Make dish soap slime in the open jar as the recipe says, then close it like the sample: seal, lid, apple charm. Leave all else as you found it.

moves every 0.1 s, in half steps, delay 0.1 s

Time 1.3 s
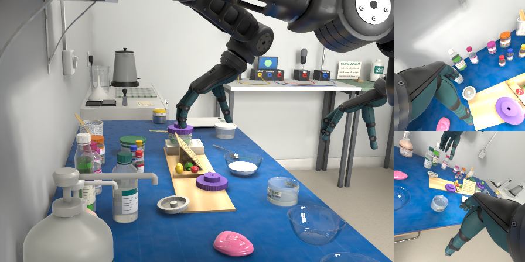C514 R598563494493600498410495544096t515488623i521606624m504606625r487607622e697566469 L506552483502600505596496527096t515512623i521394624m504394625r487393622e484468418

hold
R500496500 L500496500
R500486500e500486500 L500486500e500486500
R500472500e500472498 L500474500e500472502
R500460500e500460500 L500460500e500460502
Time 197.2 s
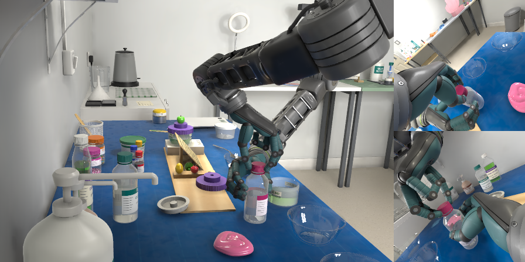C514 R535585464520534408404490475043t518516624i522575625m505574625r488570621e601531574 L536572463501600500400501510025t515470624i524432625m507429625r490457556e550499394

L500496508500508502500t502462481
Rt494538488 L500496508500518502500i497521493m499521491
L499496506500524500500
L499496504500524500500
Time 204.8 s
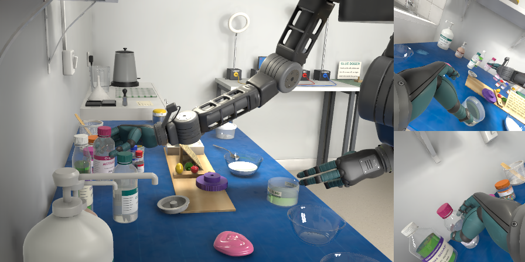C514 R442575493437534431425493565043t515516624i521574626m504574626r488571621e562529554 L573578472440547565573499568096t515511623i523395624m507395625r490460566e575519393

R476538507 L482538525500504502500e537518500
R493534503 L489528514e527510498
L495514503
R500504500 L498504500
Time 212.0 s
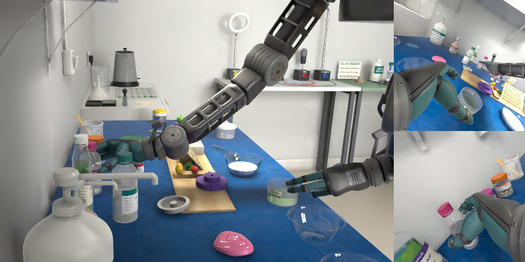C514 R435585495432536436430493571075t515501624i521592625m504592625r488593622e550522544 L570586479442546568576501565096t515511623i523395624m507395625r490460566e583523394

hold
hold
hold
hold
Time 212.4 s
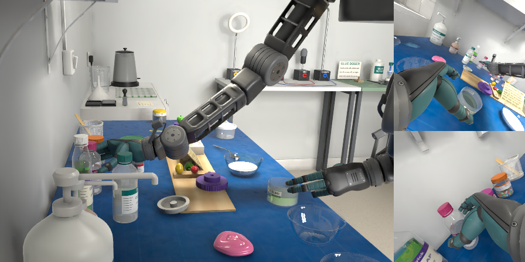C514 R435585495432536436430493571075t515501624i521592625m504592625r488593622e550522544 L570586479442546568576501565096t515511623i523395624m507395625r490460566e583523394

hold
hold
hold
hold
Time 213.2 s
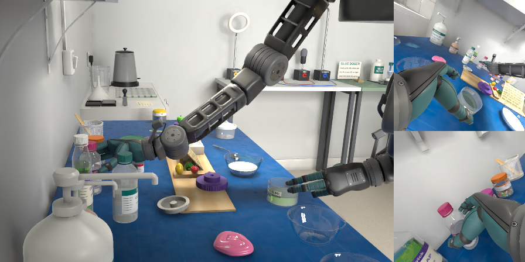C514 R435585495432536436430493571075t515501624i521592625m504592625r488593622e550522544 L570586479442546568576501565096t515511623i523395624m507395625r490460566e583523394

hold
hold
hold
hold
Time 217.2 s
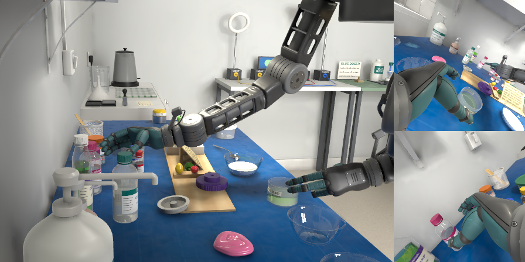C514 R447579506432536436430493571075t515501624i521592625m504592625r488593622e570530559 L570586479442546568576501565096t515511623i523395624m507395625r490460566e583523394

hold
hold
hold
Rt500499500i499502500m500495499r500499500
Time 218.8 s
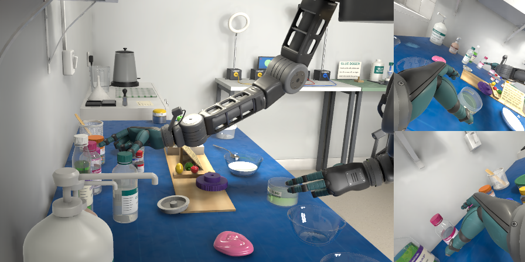C514 R447579507432536436430493571071t515488623i515606624m506543574r490540566e570530559 L570586479442546568576501565096t515511623i523395624m507395625r490460566e583523394

hold
hold
hold
hold
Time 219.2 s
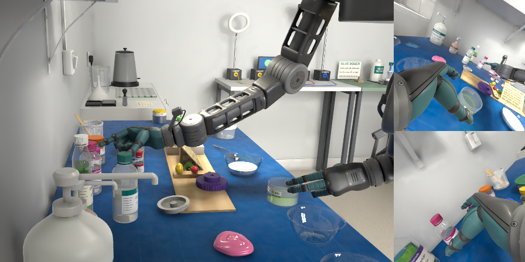C514 R447579507432536436430493571071t515488623i515606624m506543574r490540566e570530559 L570586479442546568576501565096t515511623i523395624m507395625r490460566e583523394

hold
hold
hold
hold
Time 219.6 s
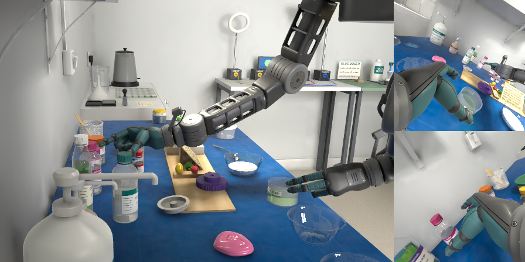C514 R447579507432536436430493571071t515488623i515606624m506543574r490540566e570530559 L570586479442546568576501565096t515511623i523395624m507395625r490460566e583523394

hold
hold
hold
hold
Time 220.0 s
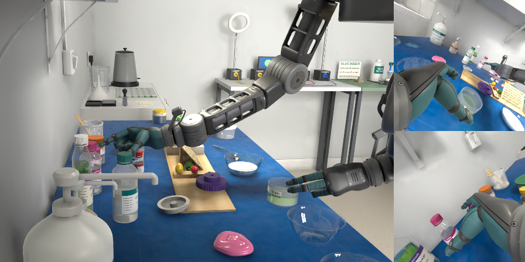C514 R447579507432536436430493571071t515488623i515606624m506543574r490540566e570530559 L570586479442546568576501565096t515511623i523395624m507395625r490460566e583523394

hold
hold
hold
hold
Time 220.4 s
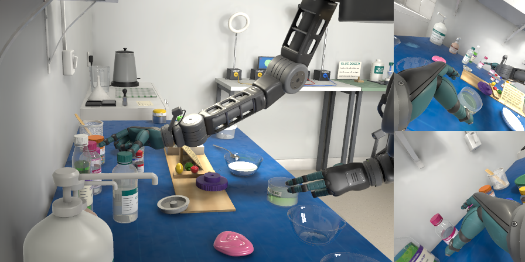C514 R447579507432536436430493571071t515488623i515606624m506543574r490540566e570530559 L570586479442546568576501565096t515511623i523395624m507395625r490460566e583523394

hold
hold
hold
hold
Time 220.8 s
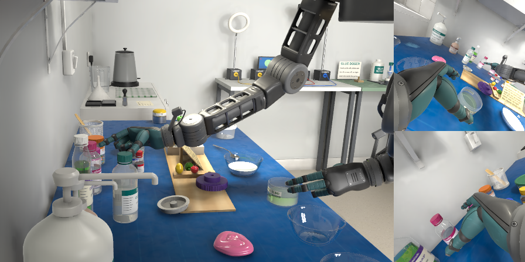C514 R447579507432536436430493571071t515488623i515606624m506543574r490540566e570530559 L570586479442546568576501565096t515511623i523395624m507395625r490460566e583523394

hold
hold
hold
hold
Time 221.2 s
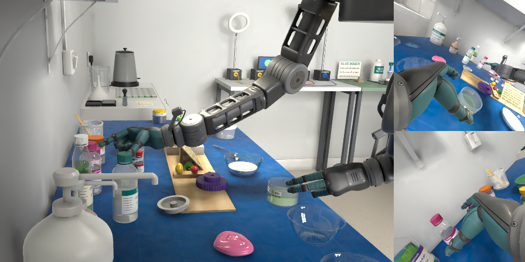C514 R447579507432536436430493571071t515488623i515606624m506543574r490540566e570530559 L570586479442546568576501565096t515511623i523395624m507395625r490460566e583523394

hold
hold
hold
hold
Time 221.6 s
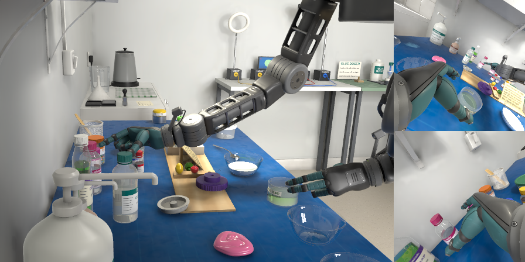C514 R447579507432536436430493571071t515488623i515606624m506543574r490540566e570530559 L570586479442546568576501565096t515511623i523395624m507395625r490460566e583523394

hold
hold
hold
hold
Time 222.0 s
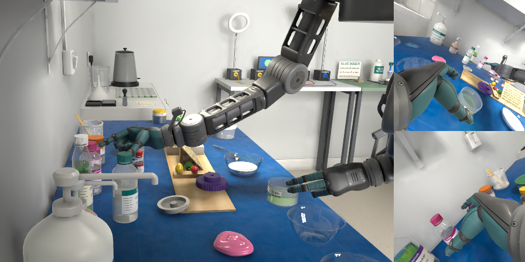C514 R447579507432536436430493571071t515488623i515606624m506543574r490540566e570530559 L570586479442546568576501565096t515511623i523395624m507395625r490460566e583523394

hold
hold
hold
hold
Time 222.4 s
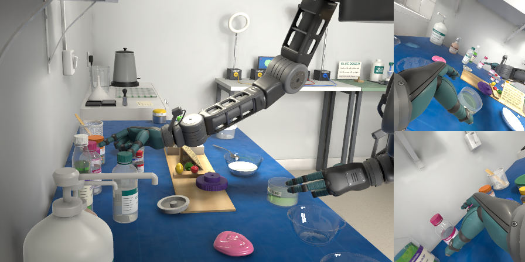C514 R447579507432536436430493571071t515488623i515606624m506543574r490540566e570530559 L570586479442546568576501565096t515511623i523395624m507395625r490460566e583523394

hold
hold
hold
hold
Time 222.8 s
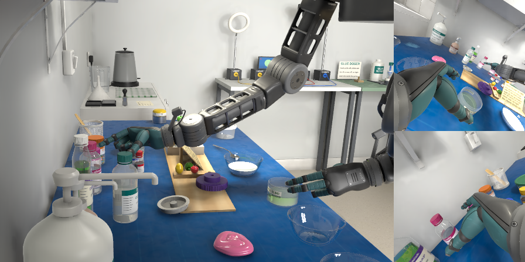C514 R447579507432536436430493571071t515488623i515606624m506543574r490540566e570530559 L570586479442546568576501565096t515511623i523395624m507395625r490460566e583523394

hold
R512498509500492498500t500506501i500494501
R528494519503480497500t500516501i500483499
R546488533505468497500t500515499i500484497e527488586
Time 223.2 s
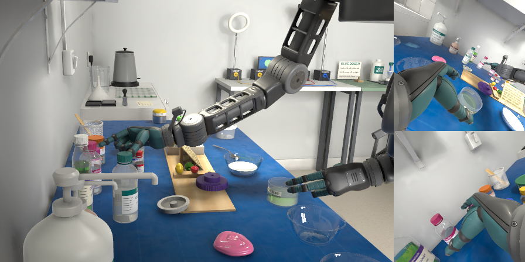C514 R448578507435536433427493568066t515492624i515601625m506543574r490540566e572530564 L570586478442546567576501565096t515511623i523395624m507395625r490460566e583523394

R556482542507460496500t500512495i500486490
R565478548510452494500t500511488i501487484
R575476550510444494500t501511484i501489487
R583478558512442494500t501511487i501490493
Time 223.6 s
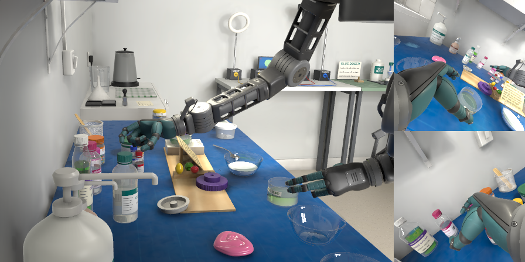C514 R461575516458543420410492543035t516511616i516579611m506543574r490540566e580525585 L570586479442546568576501565096t515511623i523395624m507395625r490460566e583523394

R589480566515444495500t501512493i501491499
R586478571518448500500t501510498i501495500
R580482578522454503500t500504500i500495500
R580488580524462503500i500497500
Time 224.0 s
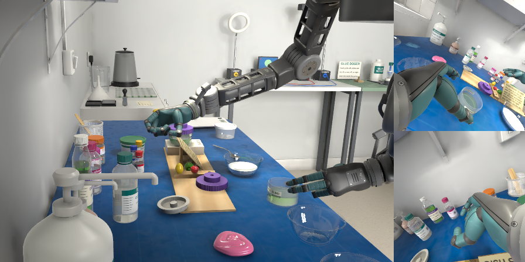C514 R481571530491554416401491504017t517524607i517569608m506543574r490540566e591519597 L570586479442546568576501565096t515511623i523395624m507395625r490460566e583523394

R579492582527468506500t500499500e540444567
R577496586531474509500t500502500e543440561
R572502589533480510500t500501499i500498499e547438556
R569506590535484510500t500505498i501494498m500500498r500500499e548436548
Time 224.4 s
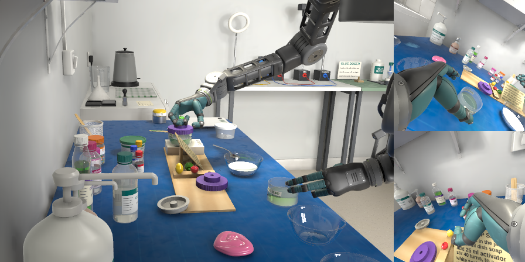C514 R498571548505570429403487481015t517524607i517567608m506543574r490540566e601506610 L570586479442546568576501565096t515511623i523395624m507395625r490460566e583523394

R567508592537488511500t500502499i500498499m500501500r501500500e552436541
R560512594541492510500t501506498i501496498m500500498r500500498e550436534
R556518595543494508500t500500501i499503501m500500501r500500501e543442526
R549522598543494508500e535442525
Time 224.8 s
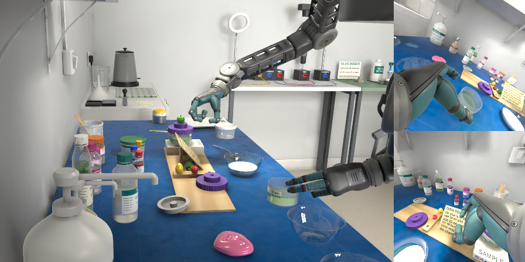C514 R511574568504588452405488470009t517529605i518563606m506543573r490540565e611493617 L570586479442546568576501565096t515511623i523395624m507395625r490460566e583523394

R545526599544494506500
R541530598544494504500e524462512
R535532595544494504500e537492492
R530542581536496502500e530510484
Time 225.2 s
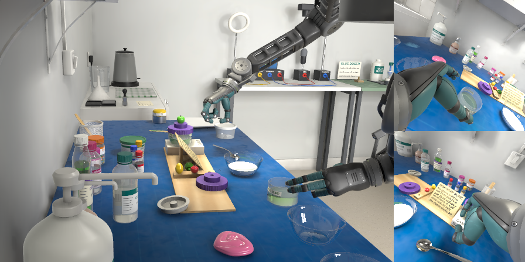C514 R520579587501598478407493464012t517527606i517566608m506543574r490540566e615486620 L570586479442546568576501565096t515511623i523395624m507395625r490460566e583523394

R523550561528498502500
R512550536516498502500
R505546515
R501530502502500500500
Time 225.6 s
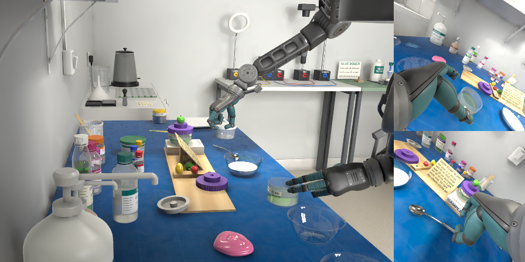C514 R525590602500600499408499461012t517527606i517566608m506543574r490540566e618490617 L570586479442546568576501565096t515511623i523395624m507395625r490460566e583523394

hold
hold
hold
hold
